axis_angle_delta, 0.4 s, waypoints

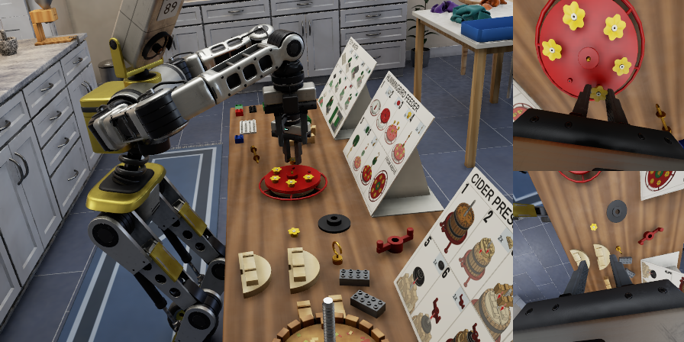R 490 -222 1061, 0 0 -100, 97 23 0, 40. L 421 117 848, 0 0 -100, -92 40 0, 27. Base. Camera 688 -1250 1506, -24 86 -44, 97 22 -10

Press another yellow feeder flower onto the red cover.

right position: 0.0 0.0 0.0
left position: 0.0 -0.1 -0.3; rotation: -0.24 -0.85 0.47 0.1; gripper: 0.0
base: 0.0 0.0 0.0
